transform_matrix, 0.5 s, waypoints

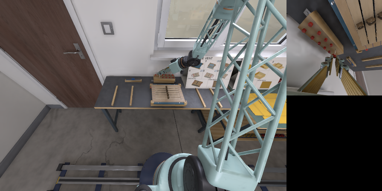R 834 39 125, 46 53 -71, -76 65 0, 11. Base. Head 0 50. Camera 58 210 707, 64 0 -77, 0 -100 0
matrix: -0.463 -0.756 0.463 0.834 -0.535 0.654 0.535 0.039 -0.707 0.000 -0.707 0.125; gripper: 0.011
base: 0.000 0.000 0.000
head: 0.000 0.877

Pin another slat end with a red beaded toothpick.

matrix: -0.463 -0.826 0.322 0.821 -0.690 0.564 0.454 0.067 -0.556 -0.012 -0.831 0.164; gripper: 0.000
